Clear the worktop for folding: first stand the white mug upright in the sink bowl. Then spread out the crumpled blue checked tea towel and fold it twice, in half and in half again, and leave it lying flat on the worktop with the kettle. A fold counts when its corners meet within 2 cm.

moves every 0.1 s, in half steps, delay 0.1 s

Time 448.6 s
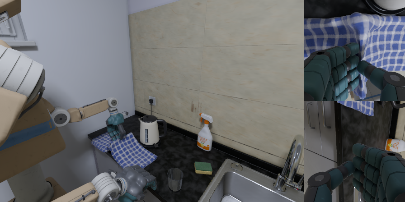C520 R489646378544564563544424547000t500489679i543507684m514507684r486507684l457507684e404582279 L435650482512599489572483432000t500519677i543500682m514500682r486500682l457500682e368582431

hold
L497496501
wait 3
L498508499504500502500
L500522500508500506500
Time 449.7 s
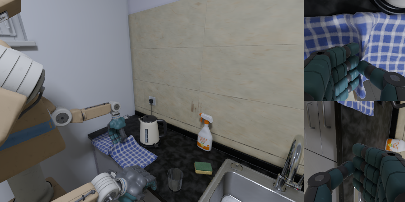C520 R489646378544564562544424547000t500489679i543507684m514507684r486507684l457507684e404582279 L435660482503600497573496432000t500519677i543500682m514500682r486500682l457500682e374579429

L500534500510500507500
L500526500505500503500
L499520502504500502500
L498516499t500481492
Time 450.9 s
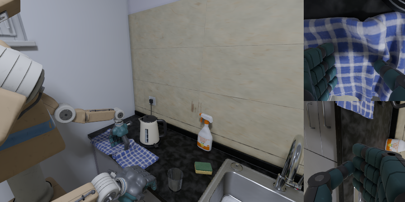C520 R489646378544564562544424547000t500489679i543507684m514507684r486507684l457507684e404582279 L436669483497600503573504431098t500566679i543443684m514443684r486443684l457443684e378576431

Lt500511498l500499500
Lt500491502i500503500m500503500r500503500l500503500
Lt500473503i500507500m500507500r500507500l500507500
Lt500461502i500512500m500512500r500512500l500512500
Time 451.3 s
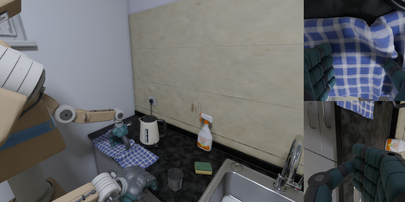C520 R489646378544564563544424547000t500489679i543507684m514507684r486507684l457507684e404582279 L436670483497600503573504431107t500575678i543443684m514443684r486443684l457443684e378576430

Lt500464499i500511499m500511499r500511499l500511499
Lt500500501i500494500m500494500r500494500l500494500
Lt500512500
Lt500519500
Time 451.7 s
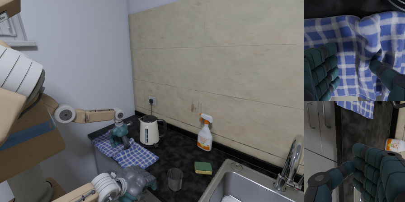C520 R489646378544564563544424547000t500489679i543507684m514507684r486507684l457507684e404582279 L436669483498600503573504431075t500549680i543448683m514448683r486448683l457448683e378576431

Lt500517500
Lt500513500
Lt500510500
hold
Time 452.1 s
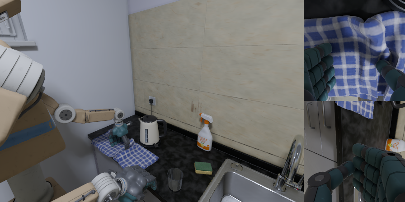C520 R489646378544564563544424547000t500489679i543507684m514507684r486507684l457507684e404582279 L436669483498600503573503431098t500565680i543442684m514442684r486442684l457442684e378576431

Lt500503500
Lt500501500
Lt500499500
Lt500497500
Lt500496500
Lt500495500
Lt500495500
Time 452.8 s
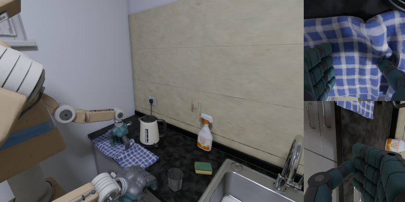C520 R489646378544564563544424547000t500489679i543507684m514507684r486507684l457507684e404582279 L436669483498600503573503431099t500567680i543442684m514442684r486442684l457442684e378576430

Lt500494501
Lt500494501
Lt500494501
Lt500494501
Lt500495500
hold
Lt500496500
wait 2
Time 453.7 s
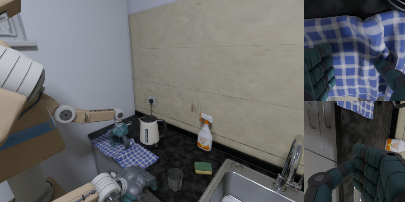C520 R489646378544564563544424547000t500489679i543507684m514507684r486507684l457507684e404582279 L436669483498600502573503431093t500561681i543442684m514442684r486442684l457442684e378576430

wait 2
Lt500498501
hold
Lt500499501
Lt500499500
hold
L494500499
L494490499t500499500
L494478499t500501500
L496464498t500501500
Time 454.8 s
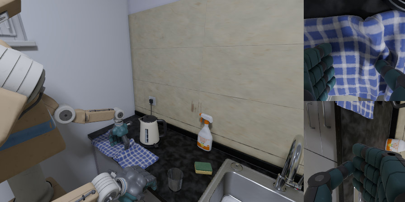C520 R489646378544564562544424547000t500489679i543507684m514507684r486507684l457507684e404582279 L436668483497600503573504431093t500561681i543442684m514442684r486442684l457442684e377577429

L498454499
L497458501
L496470500t500501500
L496484498
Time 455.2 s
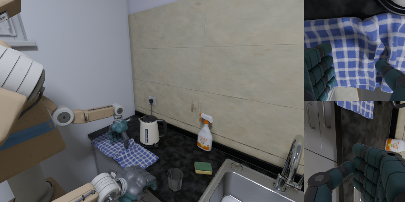C520 R489646378544564563544424547000t500489679i543507684m514507684r486507684l457507684e404582279 L436660483497600503573504432093t500561681i543442684m514442684r486442684l457442684e376579427

hold
hold
R496496512496500503500 L490496506500498500500
R493498528492500507500 L479498514
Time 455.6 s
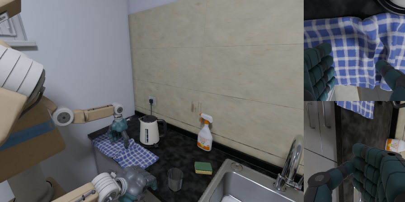C520 R489646379543566562545425548000t500489679i543507684m514507684r486507684l457507683e404583280 L436659483497600503573504432094t500561681i543442684m514442684r486442684l457442684e376579427

R489498553483502511500 L465500525
R485498573473502518500 L454500533500498500500
R484498593468502524500 L450502537
R483502604463502528500 L446502540500498500500
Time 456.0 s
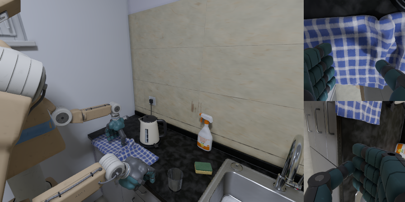C520 R487647394535580548554441560000t500488679i543507683m514507684r486507684l457507683e406592302 L427660490497600503574504433094t500561681i543442684m514442684r486442684l457442684e370581431

R484504606464502531500 L447500538500496500500
R485506605466500532500 L447500538
R484514597470500527500 L446502535500498500500
R485520587475500523500 L446500535500498500500
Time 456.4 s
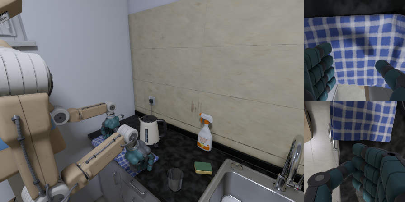C520 R483650417515596525565471571000t500488679i543507684m514507684r486507684l457507684e424597334 L416661499497600503575504434094t500561681i543442684m514442684r486442684l457442684e363582436

R484526579479500519500 L446500535500496500500
R485530578482502513500 L449502534
R486534576484502510500 L459508528500498500500
R486534571486500506500 L469510520
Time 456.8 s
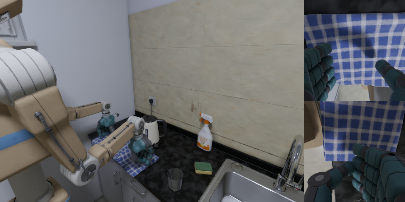C520 R480658434504600509568491573000t500488679i543507684m514507684r486507684l457507684e437592355 L405662507497600502577504436094t500561681i543442684m514442684r486442684l457442684e356581440

R490530555491500504500 L478512511
R493526537495500502500 L487514504
R495526518 L489516499
R495526504 L492516498
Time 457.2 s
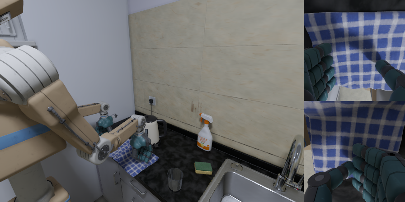C520 R478665444502600502568497573000t500488679i543507684m514507684r486507684l457507684e442587367 L401667509497600502577504436094t500561681i543442684m514442684r486442684l457442684e355581442

R498522499503500499500 L493516496
R501518498 L496512498
R503510495 L495506502
R506502492t500510496i500496498m500496498r500496498l500496498 L492504507
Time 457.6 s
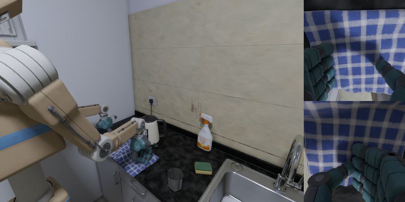C520 R478669444503600503568496573000t500489679i543506683m514506683r486506683l457506683e443586368 L400669510498600502577503436095t500562680i543442684m514442684r486442684l457442684e355580443

R508502488t500519491i500492496m500492496r500492496l500492496 L488504514501502503500
R511502488t500524487i500489495m500489495r500489495l500489495 L485502517
R512502486 L482502518503502504500
R510502485 L482502518t500497500
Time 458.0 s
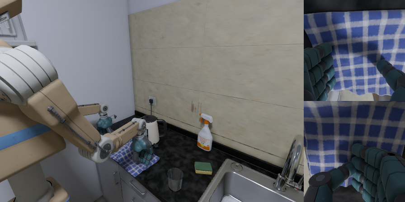C520 R480669443503600503568496573000t500492678i543505683m514505683r486505683l457505683e444587366 L398669514498600501576502434097t500564680i543442684m514442684r486442684l457442684e355577447

R510500485 L483502516504502502500
R510500485 L483502516504504505500
R512502486 L483500516504504505500t500496501
R512502486 L483500516t500495501
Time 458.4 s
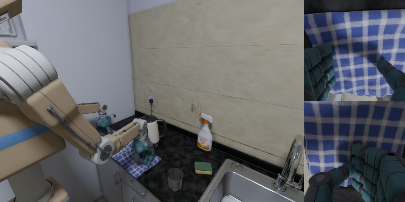C520 R483669441503600503568496573000t500492678i543505683m514505683r486505683l457505683e445587365 L396669518499600502574502432097t500564680i543442684m514442684r486442684l457442684e355574451

R509500487 L485502512503502504500
R506500488 L487502509
Lt500495501
hold
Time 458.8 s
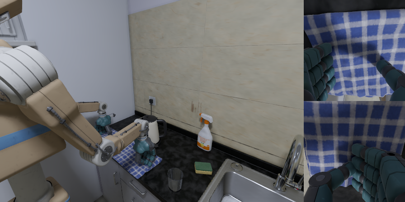C520 R484669440503600503568496573000t500492678i543505683m514505683r486505683l457505683e446588364 L394669521499600501573502432096t500563680i543442684m514442684r486442684l457442684e355572454

L494502495
Lt500495501
L494500495t500495500
R501492494 L494492495
R502478492 L496482494
R501460489 L505464489
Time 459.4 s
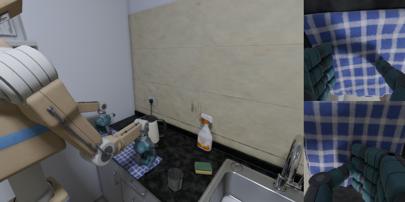C520 R484668439503600502568496573000t500492678i543505683m514505683r486505683l457505683e446588363 L393669521498600502573503432092t500560680i543442684m514442684r486442684l457442684e354573452

R500448482504500497500 L514450480t500501500
R502448465510500494500 L532458465500500500500t500503500
R504452444514500489500i500491496m500491496r500491496l500491496 L550474451
R506456422519498485500 L563488442
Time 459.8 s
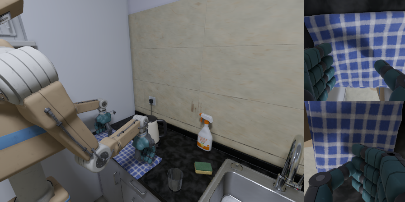C520 R485658434506599508568490573000t500492678i543505683m514505683r486505683l457505683e439593353 L399661517498600503573504432092t500560680i543442684m514442684r486442684l457442684e354578447

R504460408524498483500 L568494438498500499500
R504464401528498481500t500519490i500492496m500492496r500492496l500492496 L567496435
R504468399529498479500t500513493i500494497m500495497r500495497l500494497 L566496437
R505476397530498477500t500508495i500496498m500497498r500497498l500496498 L568496438498500499500
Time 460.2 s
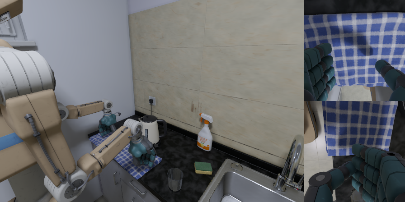C520 R486649415519594527564467570000t500492678i543505683m514505683r486505683l457505683e421598327 L413660504498600502573503432094t500561680i543442684m514442684r486442684l457442684e363580439

R507484398531498475500t500503498i500498499m500500499r500500499l500498499 L567496440
R508492396533498474500t500497500i500500501m500502500r500502500l500500501 L564496441499502497500
R507496398533498474500t500496501m500503501r500503501 L560498443
R504498408531498475500 L548504455499500497500
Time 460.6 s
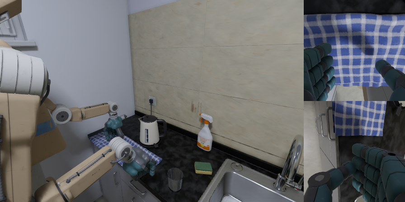C520 R488646393535580549554440559000t500490678i543506683m514506683r486506683l457506683e407591296 L428660491499600501573502431094t500561680i543442684m514442684r486442684l457442684e372579432

R502500422526498480500 L533510470
R500500446518500487500i500499500l500499500 L517518484
R500500469511500492500t500508496i500495498m500497498r500497498l500495498 L507522490
R500498487505500496500t500518491i500491496m500493496r500493496l500491496 L502526496
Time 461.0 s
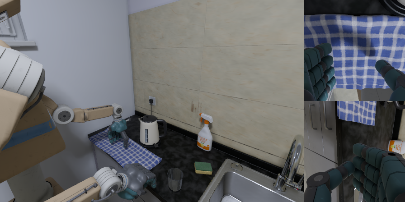C520 R489646379543565562545425548000t500488679i543507684m514507684r486507684l457507684e404583279 L435664484499600501573501432094t500561680i543442684m514442684r486442684l457442684e376577431

Rt500523488i500489495m500490495r500490495l500489495 L501524498
R496498498t500516492i500492497m500494497r500494497l500492497 L496520498
Rt500510495i500495498m500497498r500497498l500495498 L496514498
Rt500504498i500497499m500499499r500499499l500497499 L496506498
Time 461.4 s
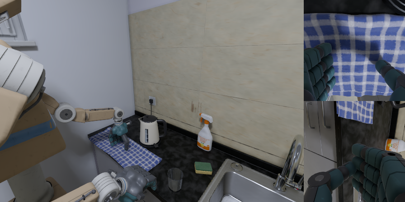C520 R489646378544564563544424547000t500492677i543505682m514505682r486505682l457505682e404582279 L436670484499600500573501432094t500561680i543442684m514442684r486442684l457442684e377576433

Rt500499500i500499500m500502500r500502500l500499500 Lt500501500
Rt500495502i500500501m500503501r500503501l500500501
Rm500503501r500503501
Lt500497500i500503500m500502500r500502500l500503500
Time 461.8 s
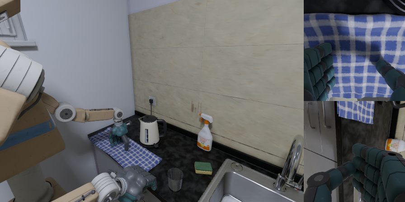C520 R489646378544564562544424548000t500489678i543507683m514507683r486507683l457507683e404582279 L436670484500600500573500432094t500561680i543442684m514442684r486442684l457442684e377576433

Rt500498501i500499500l500499500 Lt500492500i500508500m500508500r500508500l500508500
Rt500508496i500495498m500498498r500498498l500495498 Lt500488500i500512500m500512500r500512500l500512500
Rt500518491i500491496m500493496r500493496l500491496 Lt500488500i500512500m500512500r500512500l500512500
Rt500523488i500489495m500491495r500491495l500489495 Lt500488500i500512500m500512500r500512500l500512500
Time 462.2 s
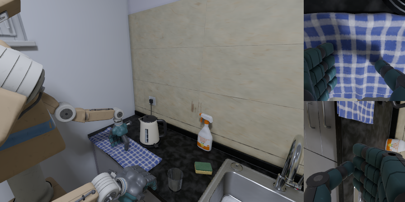C520 R489646378544565562544424548000t500489678i543506683m514506683r486506683l457506683e404582279 L436670484500600500573500432081t500556680i543450684m514450684r486450684l457450684e377576433

Rt500516492i500492497m500494497r500494497l500492497 L495502497t500488500i500512500m500512500r500512500l500512500
Rt500510495i500495498m500497498r500497498l500495498 Lt500488500i500512500m500512500r500512500l500512500
Rt500504498i500497499m500499499r500499499l500497499 Lt500488500i500512500m500512500r500512500l500512500
Rt500499500i500499500m500502500r500502500l500499500 Lt500488500i500512500m500512500r500512500l500512500
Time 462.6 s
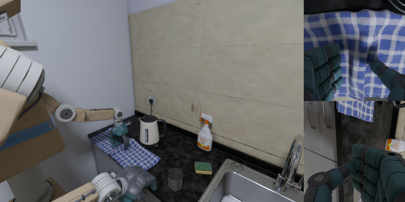C520 R489646378544565562544424548000t500491677i543506682m514506682r486506682l457506682e404582279 L436670484500600500573500432058t500546680i543463684m514463684r486463684l457463684e377576433

Rt500495502i500500501m500504501r500504501l500500501 Lt500488500i500506500m500506500r500506500l500506500
Lt500488500i500506500m500506500r500506500l500506500
Lt500496499i500503499m500503499r500503499l500503499
Ri500499500l500499500 Lt500486496i500508498m500508498r500508498l500508498
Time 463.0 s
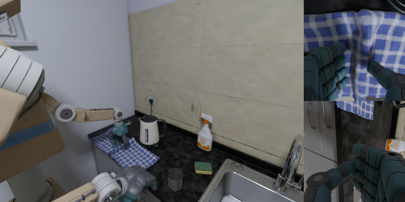C520 R489646378544565562544424548000t500488678i543507683m514507683r486507683l457507683e404582279 L436670484500600500573500432038t500536680i543472684m514472684r486472684l457472684e377576433

Rt500503499i500497499m500500499r500500499l500497499 Lt500477492i500512497m500512497r500512497l500512497
Rt500514494i500493497m500495497r500495497l500493497 Lt500475492i500513497m500513497r500513497l500513497
Rt500523489i500489496m500491496r500491496l500489496 Li500510498m500510498r500510498l500510498
Rt500520490 Lt500491498i500506499m500506499r500506499l500506499
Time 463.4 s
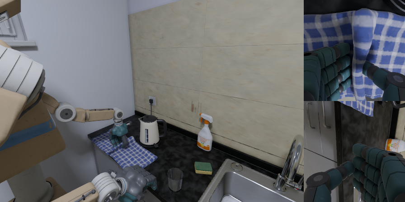C520 R489646378544565562544424548000t500490677i543506682m514506682r486506682l457506682e404582279 L436670484500600501573501432008t500517674i543484681m514484681r486484681l457484681e377576433

Rt500513494i500493498m500495498r500495498l500493498 Lt500500502i500503501m500503501r500503501l500503501
Rt500507497i500496499m500498499r500498499l500496499 Lt500506504i500501501m500501501r500501501l500501501
Rt500502499i500498500m500501500r500501500l500498500 Lt500507504i500500501m500500501r500500501l500500501
Rt500497501i500500501m500503501r500503501l500500501 Lt500507503i500500501m500500501r500500501l500500501
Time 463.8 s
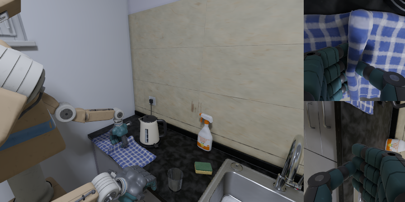C520 R489646378544564562544424548000t500491677i543506683m514506683r486506683l457506683e404582279 L436670484500600501573501432003t500516676i543487681m514487681r486487681l457487681e377576432

Rt500496502m500504501r500504501 Lt500506503i500499501m500499501r500499501l500499501
Rt500497501 Lt500505502
Rm500503500r500503500 Lt500505502i500499501m500499501r500499501l500499501
Ri500499500m500502500r500502500l500499500 Li500499501m500499501r500499501l500499501
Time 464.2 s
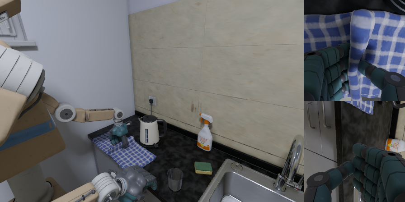C520 R489646378544565562544424548000t500487679i543507683m514507683r486507683l457507683e404582279 L436670484500600501573501432010t500522678i543486683m514486683r486486683l457486683e377576432

Rt500504498i500497499m500500499r500500499l500497499 Lt500502502
Rt500514493i500493497m500495497r500495497l500493497 Lt500494498i500503499m500503499r500503499l500503499
Rt500523488i500489495m500491495r500491495l500489495 Lt500484494i500508498m500508498r500508498l500508498
Rt500519490i500490496m500492496r500492496l500490496 Lt500478490i500511496m500511496r500511496l500511496
Rt500512494i500493498m500496498r500496498l500493498
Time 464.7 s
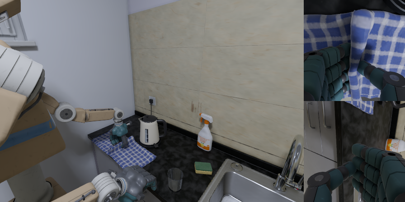C520 R489646378544565562544424548000t500492677i543505682m514505682r486505682l457505682e404582279 L436670484500600501573501432000t500515676i543491682m514491682r486491682l457491682e377576433

Rt500507497i500496499m500498499r500498499l500496499 Lt500484493i500508497m500508497r500508497l500508497
Rt500501499i500498499m500501500r500501500l500498499
Rt500496501i500500501m500503500r500503500l500500501
Rt500495502m500504501r500504501
L496496498
L496494498
Rt500503499i500497499m500501499r500501499l500497499 L496490498
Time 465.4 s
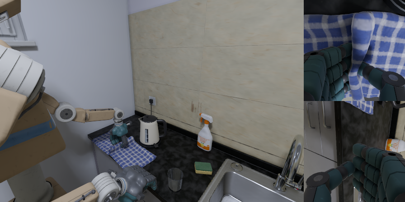C520 R489646378544565562544424548000t500487678i543507683m514507683r486507683l457507683e404582279 L436670484499600501573501432000t500514676i543491681m514491681r486491681l457491681e377576432

Rt500513494i500493497m500496497r500496497l500493497 L496482498
Rt500522488i500489495m500491495r500491495l500489495 L496474500497500496500
Rt500520489m500492496r500492496 L496468500492500494500
Rt500513494i500493498m500496498r500496498l500493498 L495454502489500490500
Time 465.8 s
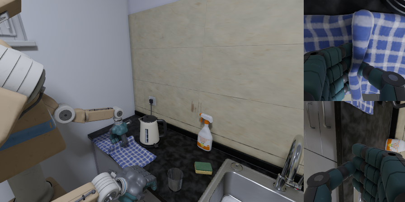C520 R489646378544564562544424548000t500491677i543505682m514505682r486505682l457505682e404582279 L436666484501600499573499432000t500514676i543491681m514491681r486491681l457492681e375578432

Rt500507497i500496499m500499499r500499499l500496499 L494442504487500486500t500484493
Rt500502499i500498500m500501500r500501500l500498500 L493438501486500484500
Rt500497502i500500501m500503501r500503501l500500501 L494438504484500483500m500508497r500508497
Rt500495502i500500501m500504501r500504501l500500501 L495438502482502482500i500508497l500508497
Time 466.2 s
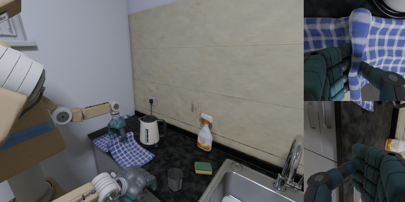C520 R489646378544565562544424548000t500490677i543506682m514506683r486506683l457506682e404582279 L435654484512599490572484433000t500514676i543491682m514491682r486491682l457491681e368580434

L494438504481502484500
Rt500497501 L492440503481500484500
Ri500499500l500499500 L493438505482500482500
Rt500509496i500495498m500498498r500498498l500495498 L491440504481500479500
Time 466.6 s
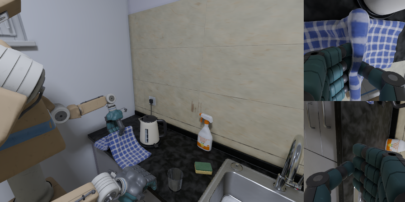C520 R489646378544565562544424548000t500487679i543507683m514507683r486507683l457507683e404582279 L435641485524594478569467435000t500514676i543492682m514492682r486492682l457492682e362580440

Rt500519491i500491496m500493496r500493496l500491496 L491440504481500479500
Rt500523488i500489496m500491496r500491496l500489496 L491440504480500481500
Rt500516492i500492497m500494497r500494497l500492497 L492442503480500481500
Rt500510495i500495498m500497498r500497498l500495498 L494454504485500486500
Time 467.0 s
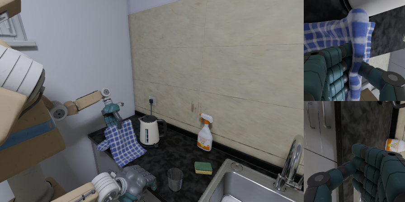C520 R489646378544564562544424548000t500491677i543505682m514505682r486505682l457505682e404582279 L433628486538586465563449441000t500514676i543492682m514492682r486492682l457492682e355578447

Rt500505498i500497499m500500499r500500499l500497499 L495470502491500491500
Rt500499500i500499500m500502500r500502500l500499500 L498484499496500495500
Rt500495502i500500501m500504501r500504501l500500501
L499496497
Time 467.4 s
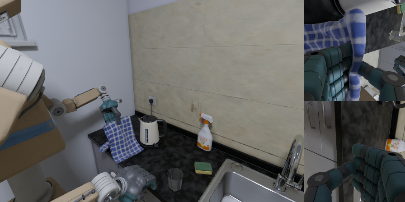C520 R489646378544565562544424548000t500490677i543506682m514506682r486506682l457506682e404582279 L433623487543581460560442445000t500514676i543492682m514492682r486492682l457492682e353577449

hold
Rt500498501i500499500l500499500
Rt500508497i500495499m500498499r500498499l500495499
Rt500518492i500491497m500493497r500493497l500491497
Rt500523487i500489495m500491495r500491495l500489495 L499498497
